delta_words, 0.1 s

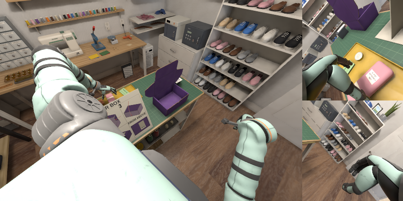R 423 486 232, 15 98 14, 72 -20 66, 30, tips 12 18 104, 18 60 105, 3 60 105. L -316 618 532, -2 100 -3, -84 -3 -54, 81, tips 13 10 103, 18 -89 104, 3 -90 105. Base. Head 41 52. Camera 713, 0 79 62, 100 0 0

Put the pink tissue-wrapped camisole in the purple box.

R right 0 open 1t500500500i500501501m500500500 L down 15 away 1 tipaway 0t500495501i500505501m500505500 B500500500
